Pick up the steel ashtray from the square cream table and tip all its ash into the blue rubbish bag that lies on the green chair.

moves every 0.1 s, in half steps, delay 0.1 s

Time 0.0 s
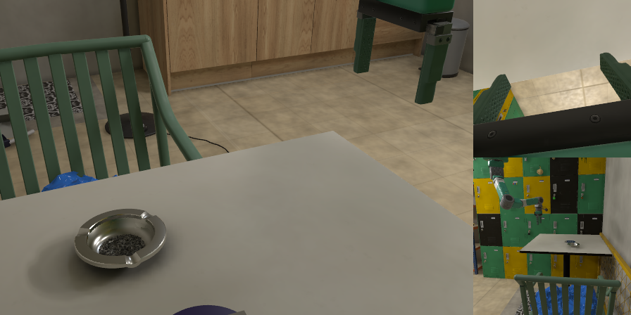C529 R554551401500600500458500591110e571495486

hold
B503500497
B511500490
B523500479
B535501469
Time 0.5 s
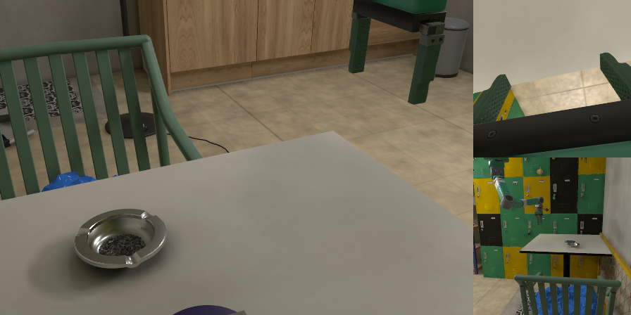C529 R546551401500600500462500592110e567495486

B545502459
B553503452
B559505446
B564508441
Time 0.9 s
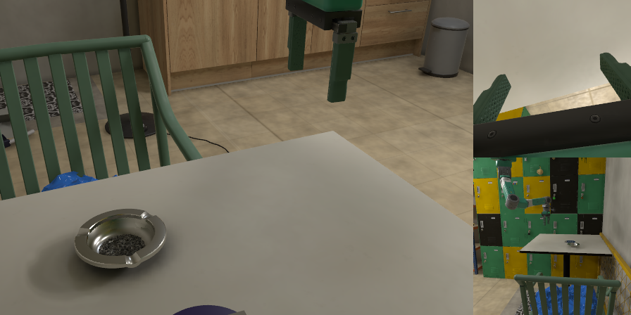C529 R521551403500600500473500596110e552495484

B566511438
B564514438
B560516440
B556517442
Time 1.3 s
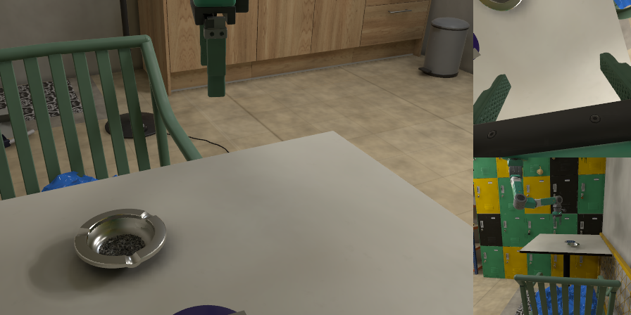C529 R485551407500600500493500600110e534495481

B550518447
B542518454
B533515463
B524512472
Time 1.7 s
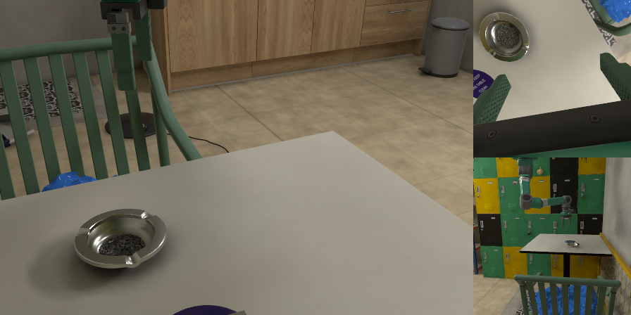C529 R465551411500600500506500600110e521495478

B514508482
B506503493
hold
hold
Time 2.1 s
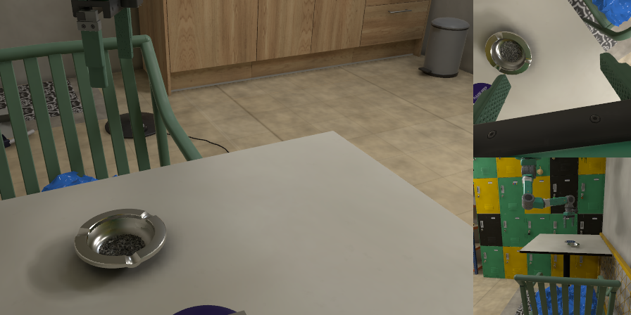C529 R462551412500600500508500600110e519495477

hold
hold
hold
R504504500500508491500
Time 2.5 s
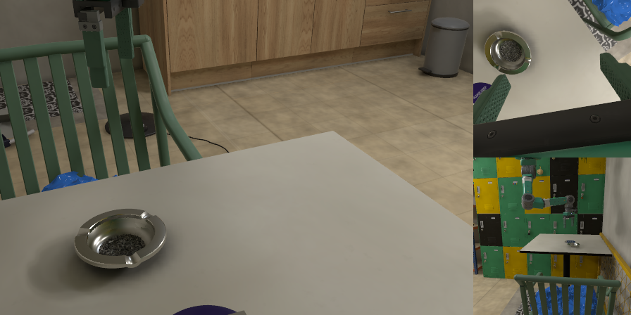C529 R462551412500600500508500600110e519495477

R509506500498518483500
R512508497498524477500
R513508496496526473500
R512506492494528474500e490506483
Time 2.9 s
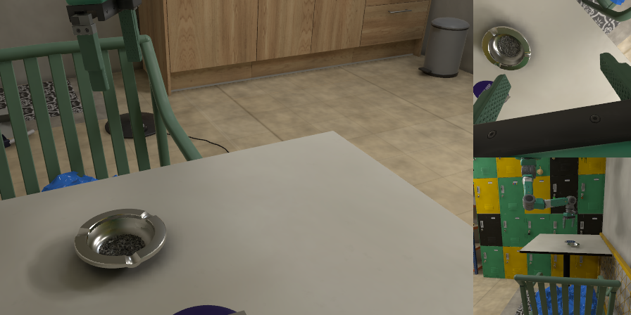C529 R465552412515599497523499597110e518498473

R511504490492528475494e482492495
R511502490491528473500e480486501
R510500489491528473485e482486504
R511498486490528474500e491496500
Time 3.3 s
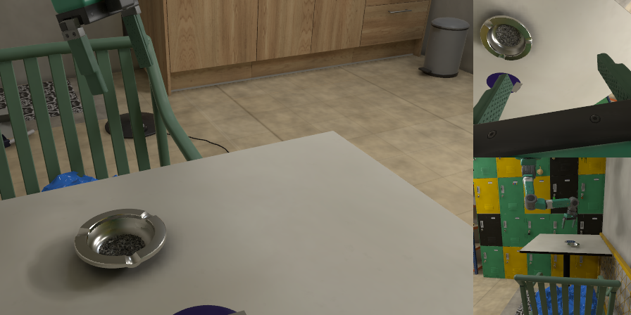C529 R467553409533593485544499590089e515496473

R509496487488528475486e501506493
R510494484486528476500e512514488
R507492483484528477485e514516489
R507490481482528477500
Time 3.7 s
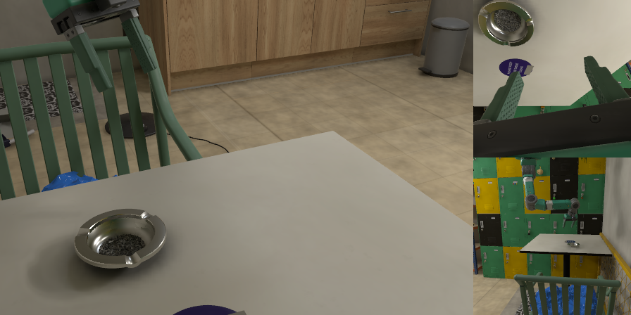C529 R469552406543585470559498581060e516498471

R507488481483528479485
R507484479483528479500
R507482477481528480495
R505480478480528481500
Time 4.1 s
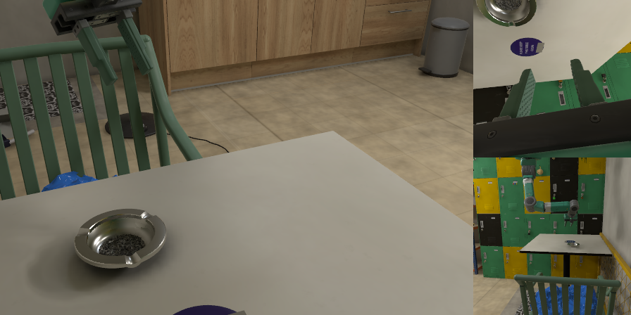C529 R470548402547574451574498567040e520502468

R503478479478528482500
R502478481480526485500
R501480484483522488500
R501488488489512492500
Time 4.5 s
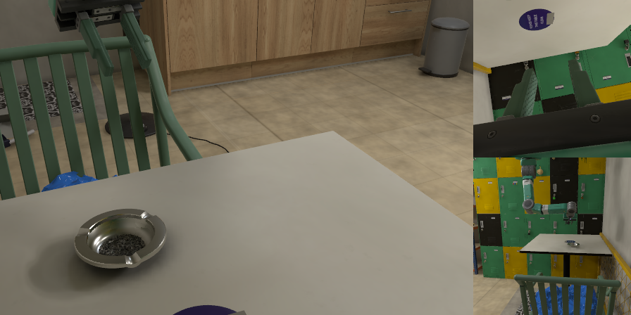C529 R470544398543561433585498553040e527506465

hold
hold
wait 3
R500502500
R500512500e500510504
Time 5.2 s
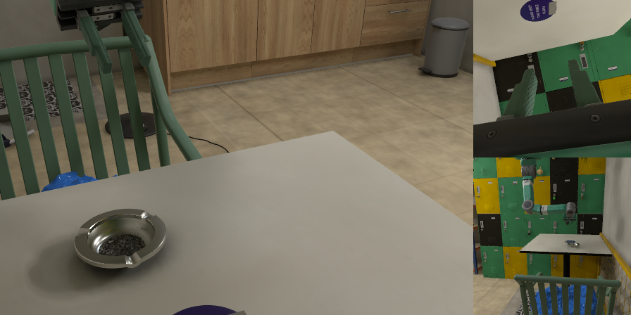C529 R470544397543559432586497552040e527507464

R500526500e500524504
R500538500e501538502
R500548500e502544499
R500556500e502546499
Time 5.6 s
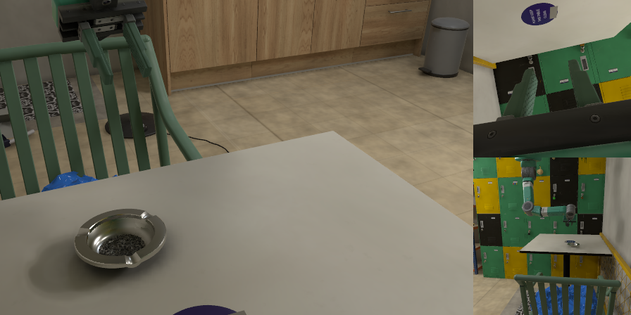C529 R470551397543559432586497552040e527513465

R500552500e502546499
R500544500e502544499
R500542500e501542502
R500544500e501542502
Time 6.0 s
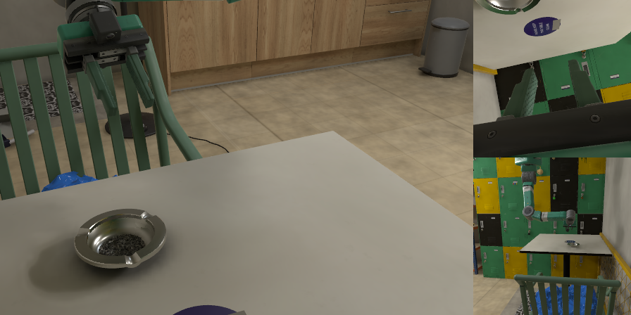C529 R470560397543559432586497552040e527522465

R500544500e501544502
R500544500e502546499
R500542500e502546499
R500544500e502544499
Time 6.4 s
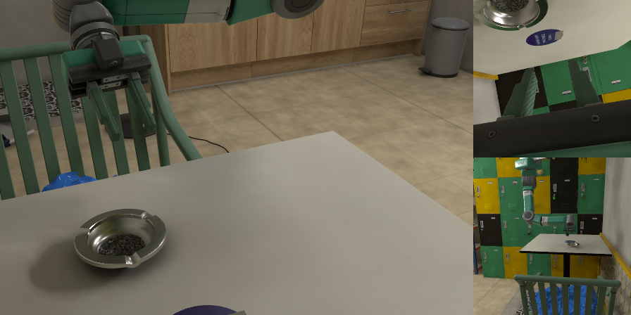C529 R470569397543559432586497552040e527532465

R500542500e501544502
R500542500e501544502
R498538501e501544502
R500528500e501538502
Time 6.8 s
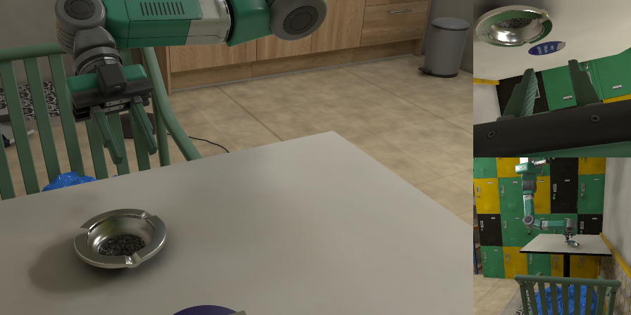C529 R470578397543559432586497552040e527541465

R500514500e502522504
hold
hold
hold
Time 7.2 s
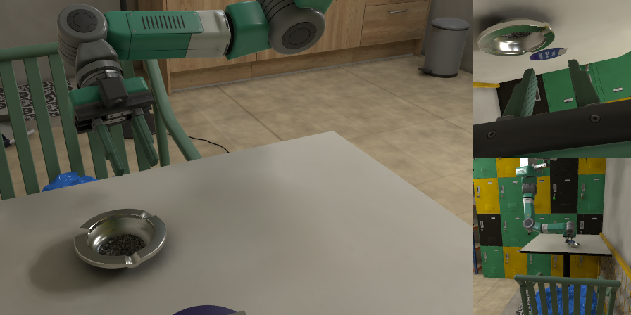C529 R470581397543559432586497552040e527543465

hold
R516528477
R531556454498498501500
R537568444
R529566455
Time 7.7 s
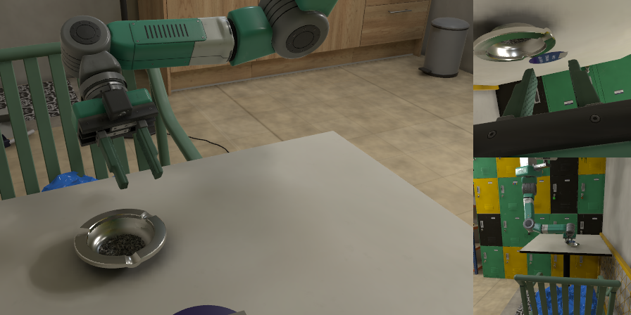C529 R474588391544558431585498552040e530547460

R517552472
R513538480
R505520493
R502508499
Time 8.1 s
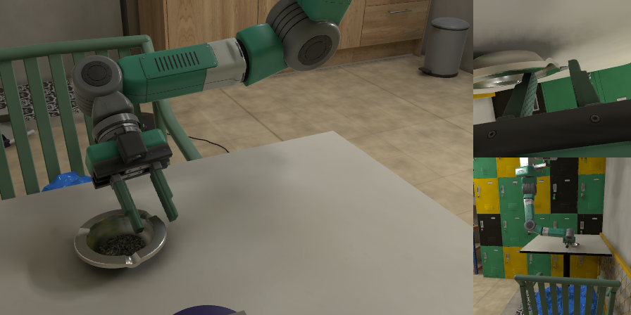C529 R478598385544558431585498553040e532549456

hold
R500500500501500502460
hold
hold
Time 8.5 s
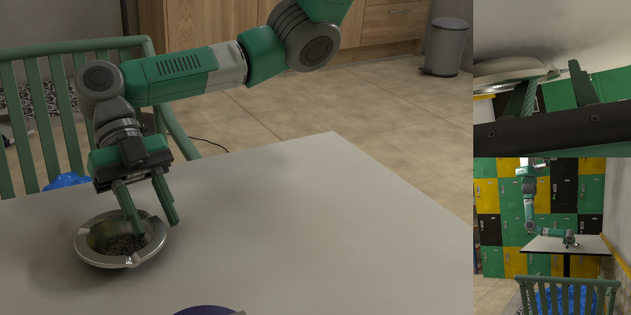C529 R478598385543559432585499552021e532549456

hold
R500498500
R500488500e495494509
R500474500e496494511
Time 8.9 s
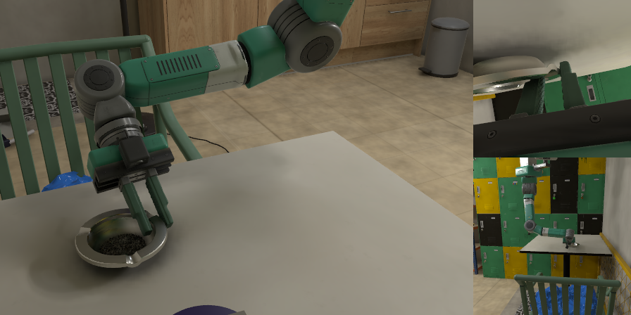C529 R478598385543559432585498552020e532548457

R498454501
R500442500499500498500
R500456500
hold
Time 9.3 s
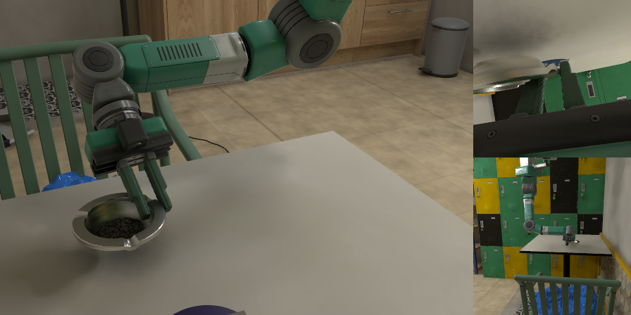C529 R478588385543559432585498552020e533548458

hold
hold
hold
R484496532507502505500
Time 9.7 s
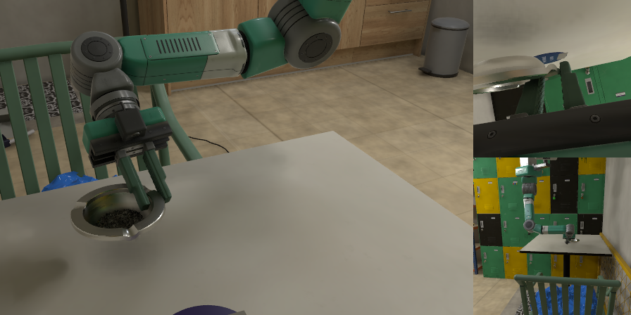C529 R478588386544559432585498553020e532548458

R467492565514504511500
R454490589520506513500
R453492591521506512500
R451492592521506512500e480470550
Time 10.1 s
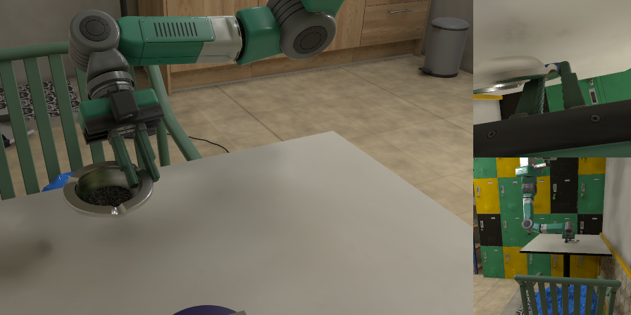C529 R470586401536570438587498549020e531544466

R450492595521506512500
R450494595523506511500
R452496594524506513500
R450502595524504513500
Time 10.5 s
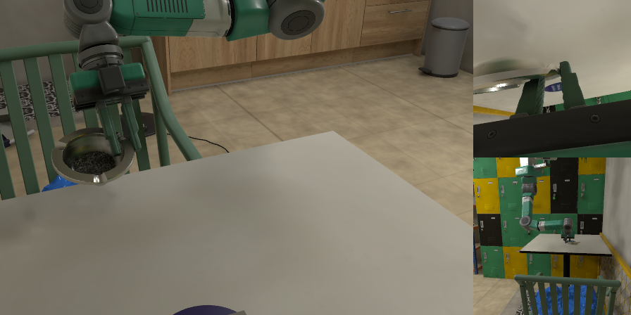C529 R460585421528582449589498545020e527538475

R451504597524504513500e483466539
R451510597525504515500e484466536
R452516599527506514500e487470533
R455522595527506514500e488474526
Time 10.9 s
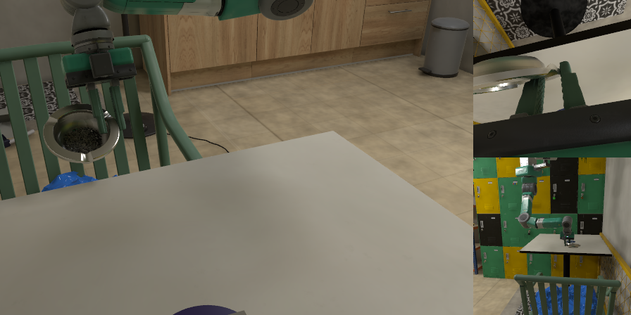C529 R451587441519591463591498542020e524531482

R455528595528504513500
R457536594528504513500
R460544592529504515500
R463550589529502515500
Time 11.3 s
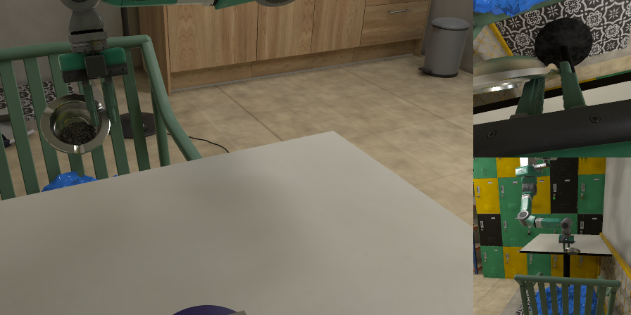C529 R442594460510598482592498539020e521527485

R464558586529502515500e488490503
R465562584531502514500e486492498
R467566583532500516500e486496494
R469568575532500516500e485502487
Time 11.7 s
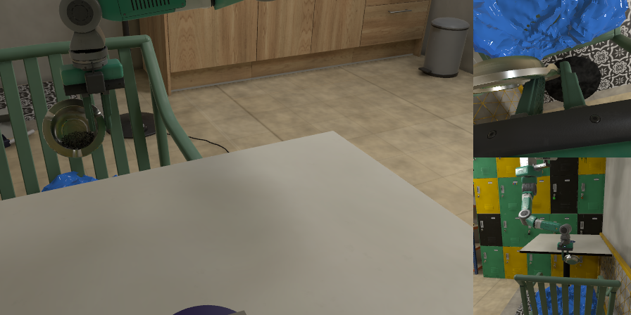C529 R435606478501600503593498537020e518525485

R473568569535498517500
R474564561535496517500
R478562555535494517500
R481556547536494518500
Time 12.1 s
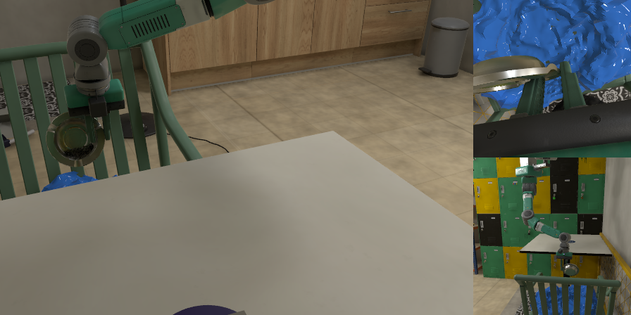C529 R429621493489595529592499539020e514527480

R485550538536492518500
R490542529534490519500
R491534522534488519500
R493524517534488519500e500516478
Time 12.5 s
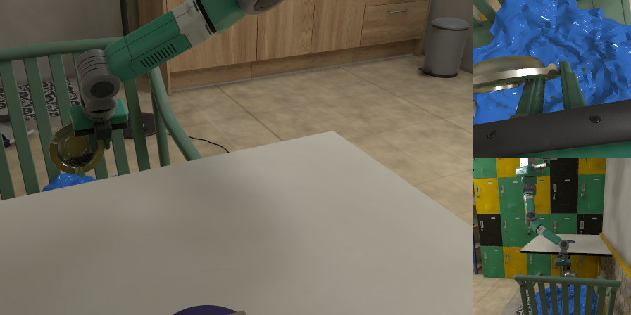C529 R427628499477585547590500544020e513531475

R495518509534488519500e503516479
R497510504535486521500e512518483
R501502502533484522500
R503494496531484523500
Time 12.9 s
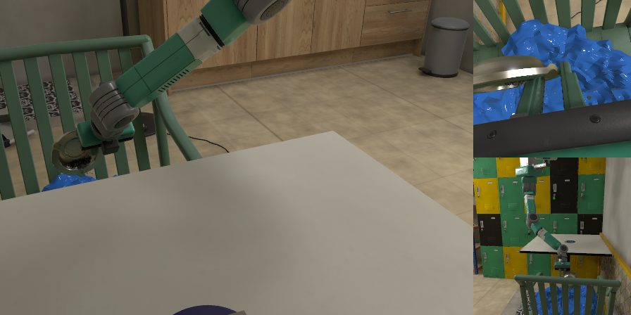C529 R426629501461568562585501553020e515534472

R503488496531484523500
R504482498531484523500
R504476500529484524500
R504468503527484525500
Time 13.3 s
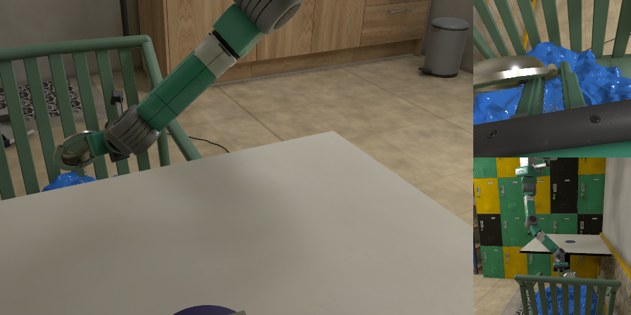C529 R427626501444546569578501562020e519537471

R504464503527484525500
R504464505525486524500
R505466506521488521500
R504478505513494514500
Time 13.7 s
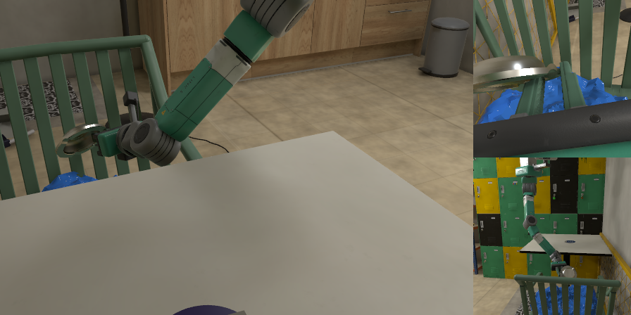C529 R428619502432524569571502570020e522538471

R501490502505498506500
hold
hold
hold
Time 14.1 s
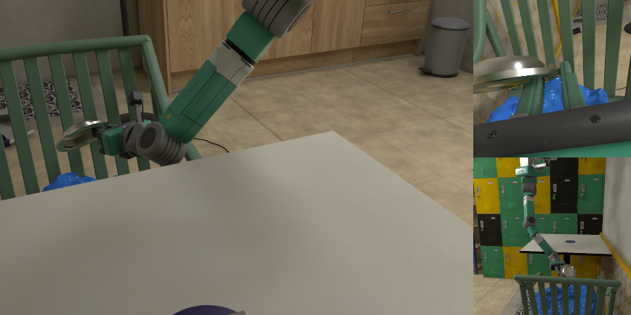C529 R428617502430520569570502571020e523538471

hold
hold
hold
hold
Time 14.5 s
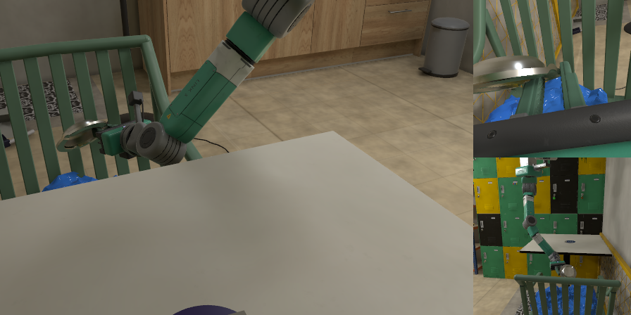C529 R428617502430521569571502571020e523538471

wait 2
R501500493491502491500e506490522
R501500484483502484500
R505494478478502477500
R510488471474502475500
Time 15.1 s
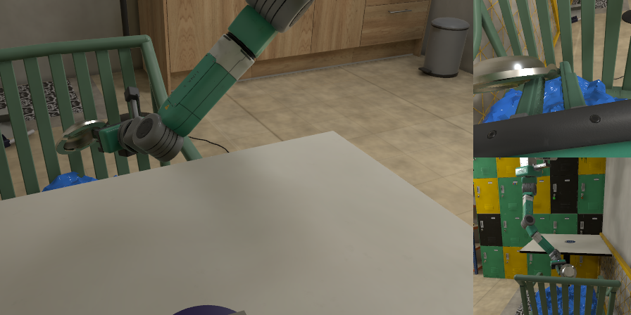C529 R429617498435537566572501570020e526536477

R514482464473502471500
R515478462471502472500e519474544
R519472457471504472500e513472540
R524468453471504472500e510472535
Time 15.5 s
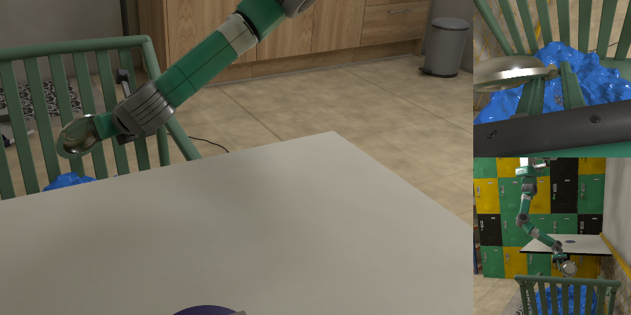C529 R432613491444559559573501568020e531531486

R530464448471502472500e510474531
R531462445471502472500e507476528
R532460442473502471500e501478524
R533458440473502471500e497482517
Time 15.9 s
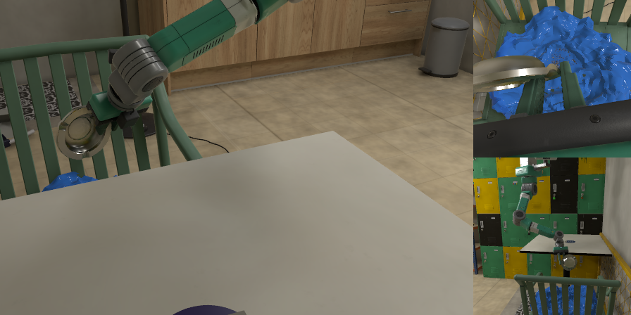C529 R438605480458579546574500567020e532526492

R533454435471504472500e495484513
R535456434471504472500e493488508
R532456433472504474500e488492503
R531456432472504474500e486494498
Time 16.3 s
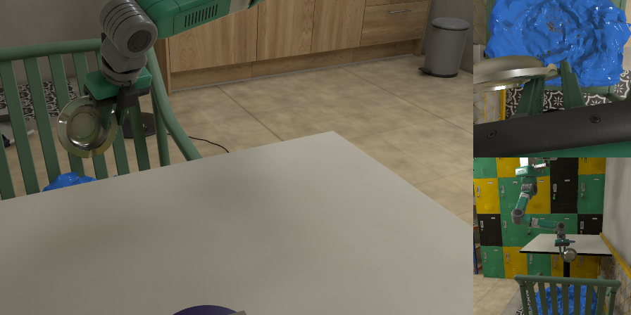C529 R445596467475593529575500566020e531523494

R531458432472504474500
R530460432473504475500
R529464431473506475500
R527466431473506475500
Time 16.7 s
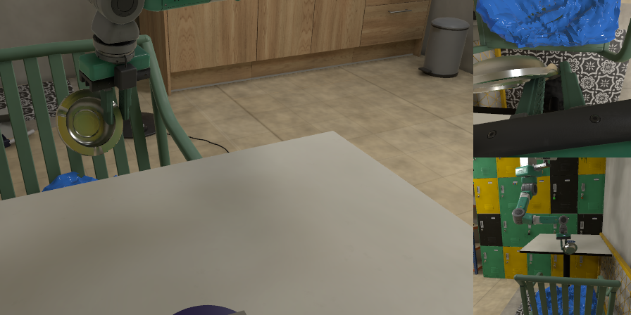C529 R451588453492599510577499564020e529524492

R527470431473504477500e481508483
R529472431473504477500e481508483
R528476429473506477500
R527478427473506477500
